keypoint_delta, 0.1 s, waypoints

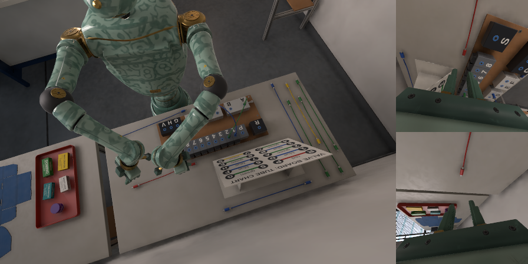R -383 820 77, -44 81 -39, 67 1 -74, 33. L -108 826 151, 25 96 10, -34 -1 94, 24. Base. Camera 1801, -7 94 33, 100 7 0

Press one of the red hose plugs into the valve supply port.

R493562482501499497502500498 L501552499498500501499500502 B500500499
